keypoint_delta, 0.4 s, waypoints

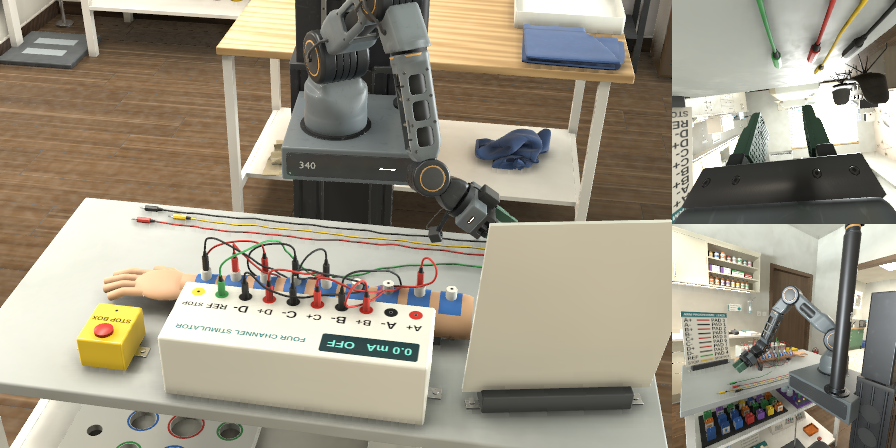R 323 944 1426, 81 57 -12, 12 4 99, 44. Base. Camera 1035, 0 54 84, 100 0 0

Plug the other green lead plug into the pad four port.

R513532500502495495508490494 B500500500
